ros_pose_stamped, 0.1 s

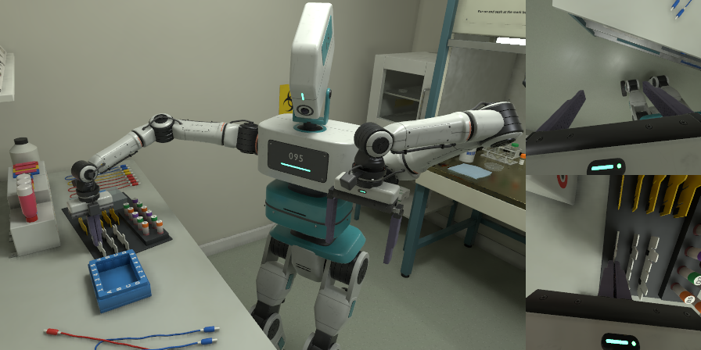R 481 -567 41, 0 0 -100, -95 30 0, 2. L 342 277 280, 0 0 -100, 0 -100 0, 128. Base. Camera 1074 496 781, -76 -50 -41, -56 83 2
right_pose: {position: {x: 0.4807, y: -0.5668, z: 0.0410}, orientation: {x: -0.591, y: 0.807, z: -0.001, w: 0.001}}
right_gripper: {position: 0.0016}
left_pose: {position: {x: 0.3420, y: 0.2775, z: 0.2797}, orientation: {x: 1.000, y: 0.000, z: 0.000, w: 0.000}}
left_gripper: {position: 0.1280}
base: {forward: 0.0000, left: 0.0000, turn_left: 0.000}

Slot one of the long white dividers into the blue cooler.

right_pose: {position: {x: 0.4807, y: -0.5667, z: 0.0410}, orientation: {x: -0.591, y: 0.807, z: -0.001, w: 0.001}}
right_gripper: {position: 0.0000}
